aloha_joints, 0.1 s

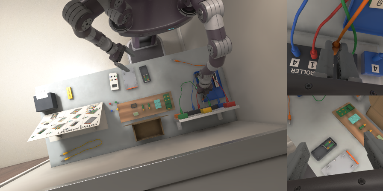R joints 58 7 56 128 -95 -49 147, 264 -195 288, 53 57 -63, 82 -52 23, 94. L joints 6 61 33 78 -7 -28 1, 558 228 89, 59 1 -81, 0 100 0, 13. Torso joints 931. Base. Camera 560 -196 1396, -8 3 -100, 24 97 1
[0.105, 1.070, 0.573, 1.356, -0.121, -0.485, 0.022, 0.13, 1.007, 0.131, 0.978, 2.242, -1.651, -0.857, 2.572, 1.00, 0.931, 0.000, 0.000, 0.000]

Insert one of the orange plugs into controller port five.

[0.102, 1.093, 0.550, 1.324, -0.133, -0.451, 0.038, 0.00, 1.004, 0.131, 0.978, 2.241, -1.649, -0.857, 2.574, 1.00, 0.931, 0.000, 0.000, 0.000]
